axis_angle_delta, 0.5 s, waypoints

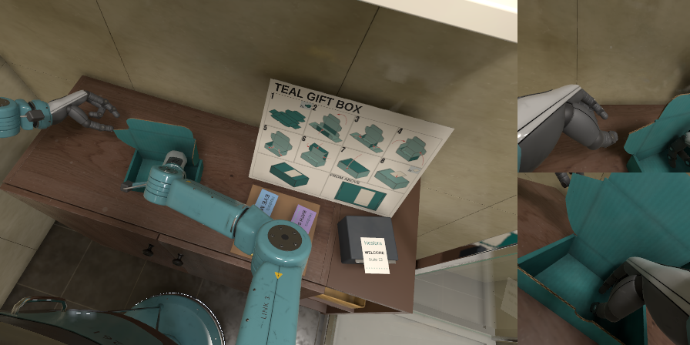R 499 59 16, -3 10 -99, 99 14 -1, 11, tips 15 27 124, 15 64 125, 6 44 74. L 559 240 118, 11 -75 -65, -99 -15 0, 16, tips 15 -25 124, 15 -69 126, 6 -43 74. Base. Camera 211 -199 797, 43 5 -90, 28 -96 8

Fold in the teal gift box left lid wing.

right position: -0.2 -0.1 -1.0; rotation: -0.36 0.93 0.05 0.7; gripper: 1.4; thumb: 0.0 0.0 0.0; index: -0.1 0.6 0.2; middle: 0.0 0.0 0.1
left position: 0.2 -2.5 0.0; rotation: -0.96 0.27 0.00 0.5; gripper: 1.6; thumb: 0.0 0.0 0.0; index: 0.0 0.1 0.0; middle: 0.0 0.0 0.0
base: 0.0 0.0 0.0
